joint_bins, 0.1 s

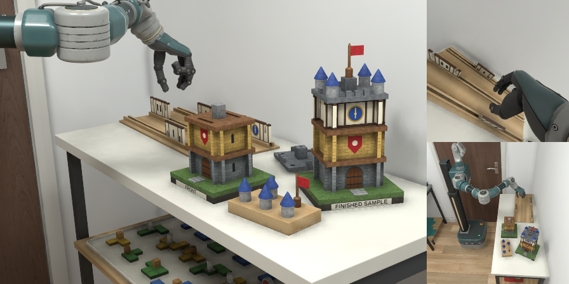R joints 85 40 -84 91 56 -71 56, 660 -123 133, 0 1 -100, 100 -3 0, 28, tips 16 25 124, 23 68 125, 7 68 125, -10 40 66, -22 39 60. Torso joints 614. Base. Camera -111 -1461 438, 53 80 -28, 83 -56 -4

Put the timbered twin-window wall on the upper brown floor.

127 115 128 118 124 126 132 74 128 128 128 128 128 128 128 128 128 128 128 128 128 128 128 128 128 128 128
